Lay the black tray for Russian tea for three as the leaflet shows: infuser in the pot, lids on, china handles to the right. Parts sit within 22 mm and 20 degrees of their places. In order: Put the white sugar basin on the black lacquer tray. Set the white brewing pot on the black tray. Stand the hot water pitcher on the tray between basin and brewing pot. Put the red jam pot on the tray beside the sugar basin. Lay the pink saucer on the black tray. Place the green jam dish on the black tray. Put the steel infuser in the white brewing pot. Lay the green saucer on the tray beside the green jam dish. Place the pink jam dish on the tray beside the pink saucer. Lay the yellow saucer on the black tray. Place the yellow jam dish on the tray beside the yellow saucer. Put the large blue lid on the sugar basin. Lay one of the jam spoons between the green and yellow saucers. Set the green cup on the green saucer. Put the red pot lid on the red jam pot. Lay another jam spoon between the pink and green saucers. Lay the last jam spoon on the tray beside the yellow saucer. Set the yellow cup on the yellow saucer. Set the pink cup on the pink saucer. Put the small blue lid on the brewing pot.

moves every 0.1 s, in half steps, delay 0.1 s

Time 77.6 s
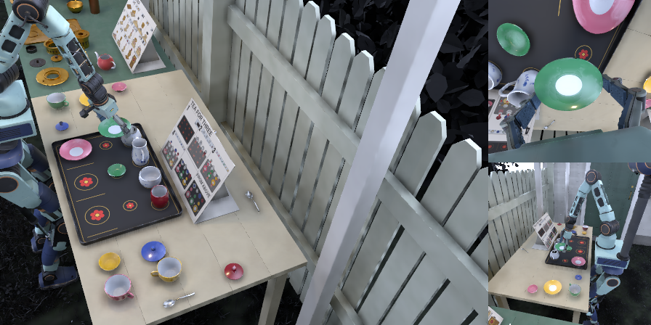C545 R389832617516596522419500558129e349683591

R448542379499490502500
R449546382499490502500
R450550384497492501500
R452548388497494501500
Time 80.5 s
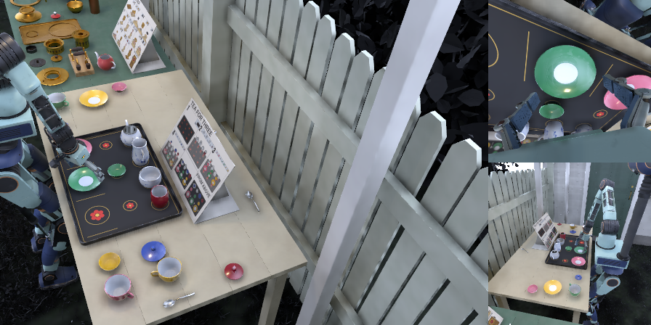C545 R370848578512596524412500548138e341696549

R533456605496502503500
R536460613496502503500
R538466619496502503500
R535470619496502503500
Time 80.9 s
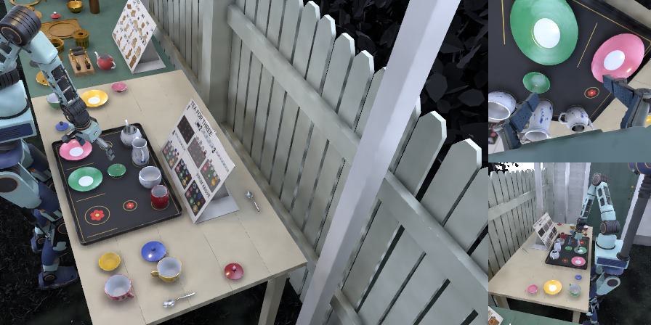C545 R378839601511597520413499549138e349687574

R533474620496502503500
R533478625496502503500
R531484628496502505500e501496625
R526488629494502504500e497504616
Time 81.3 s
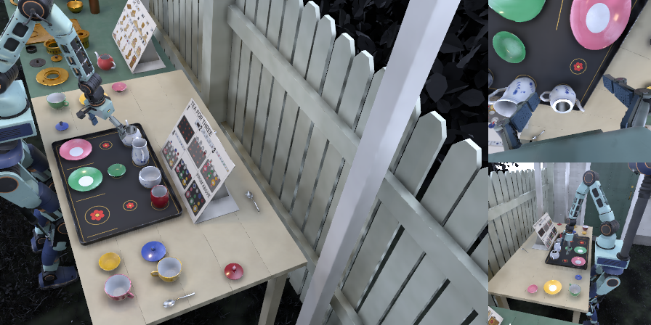C545 R384835624509598517414499551138e351684596

R518494629494504504500
R511498632494504504500
R501500631494504504500
R492502630495502502500
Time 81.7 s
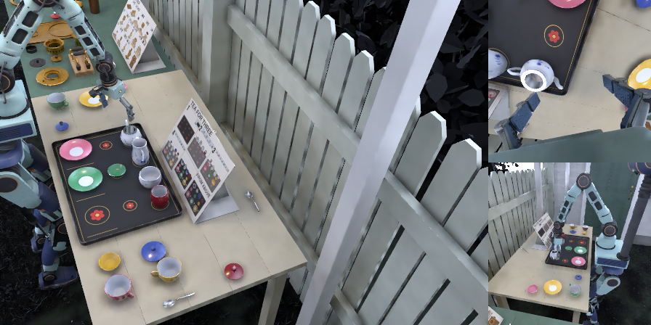C545 R388834655505599510416499554138e348687628

R482506629496502503500
R475510628496504505460
R470516626494504504460
R466520624495502502460
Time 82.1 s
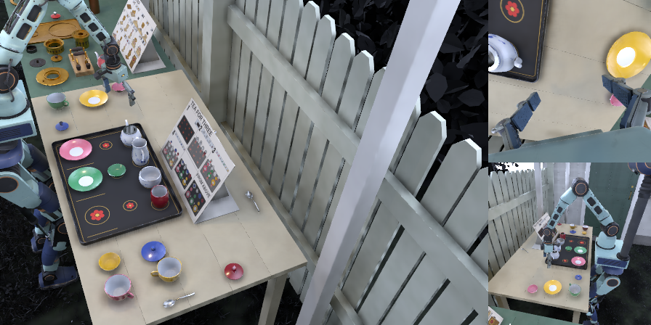C545 R383836682503600506417499556127e341694648

R465524623496502503465
R465524618498502504500
R467526618496502503500
R470526612497502501500e472562567
